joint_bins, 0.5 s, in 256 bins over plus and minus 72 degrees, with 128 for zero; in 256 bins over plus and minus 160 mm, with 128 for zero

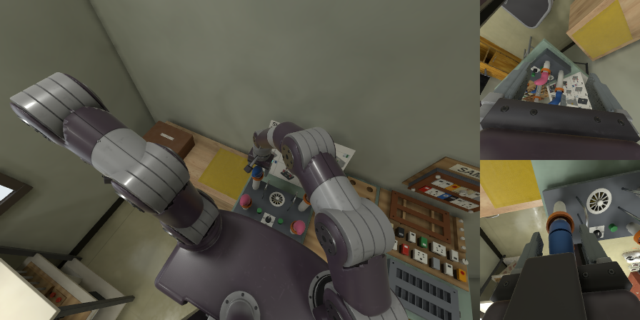R joints -44 51 25 67 0 38 44, 408 145 245, 0 0 -100, 0 -100 0, 65. L joints 85 12 38 103 22 49 -158, 145 436 352, 25 -37 -90, 82 57 -1, 94. Torso joints 910. Base. Camera 3 35 991, 47 24 -85, 45 -89 0

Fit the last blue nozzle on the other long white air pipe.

132 108 127 140 128 137 124 176 128 128 128 128 128 128 128 255 128 128 128 128
